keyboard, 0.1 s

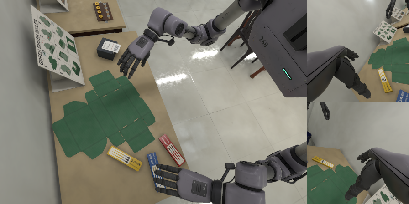R 16 564 397, -20 94 -27, -56 -34 -76, 96, tips 15 -12 123, 26 105 124, 5 106 125, -16 106 122, -40 102 103. L 161 563 -20, -33 94 9, 90 34 -26, 96, tips 15 12 123, 26 -105 124, 5 -106 125, -16 -106 122, -40 -102 103. Base. Camera 1718, 15 91 40, 99 -17 0

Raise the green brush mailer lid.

B 0 -2 0.0
